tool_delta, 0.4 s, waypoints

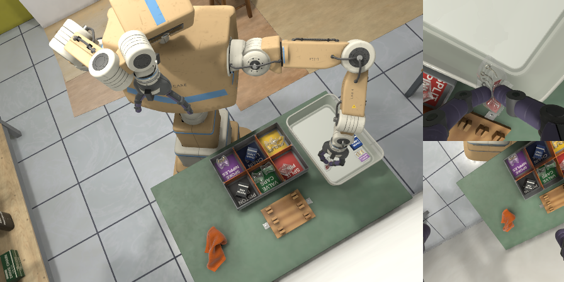R -243 822 432, -1 100 -9, 99 0 -10, 126, tips 0 -74 146, 0 74 147. L 288 1321 417, -4 99 -12, 88 -2 -47, 2, tips 0 8 145, 0 -10 145. Base. Camera 1440, -12 92 37, 99 13 0

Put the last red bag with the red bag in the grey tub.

R499500500 L481394516506512563498t500491496i500512495 B500500500
